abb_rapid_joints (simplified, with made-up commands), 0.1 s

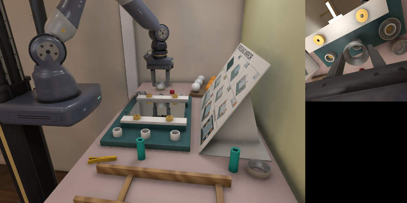R joints -34 41 95 0 43 -46, 415 239 94, 0 0 -100, -98 18 0, 53. Torso joints 535. Base. Camera 558 -658 375, -19 91 -37, 98 18 -5
MoveAbsJ [-33.8,41.4,95.3,0.2,43.0,-46.0], v10, fine, tool0;
g_MoveTo 53.4;
Set_torso [535.1];
Set_base [0.0,0.0,0.0];

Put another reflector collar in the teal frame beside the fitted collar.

MoveAbsJ [-34.0,43.4,95.5,0.2,41.0,-45.8], v80, fine, tool0;
g_MoveTo 50.7;
